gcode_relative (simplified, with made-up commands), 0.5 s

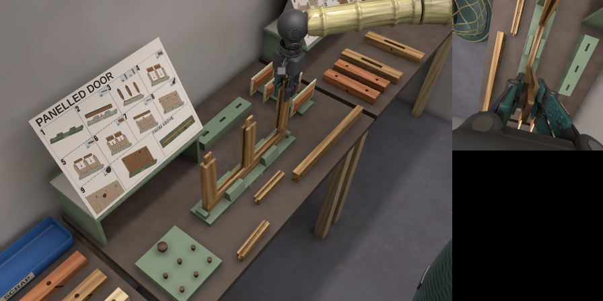R 766 -320 240, 0 0 -100, 100 -7 0, 22. Camera 285 661 1187, 38 -54 -75, -81 -58 0

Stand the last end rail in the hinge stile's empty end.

G91 G1 X0.6 Y0.0 Z-12.5 A0.0 B0.0 C0.0 S1.1
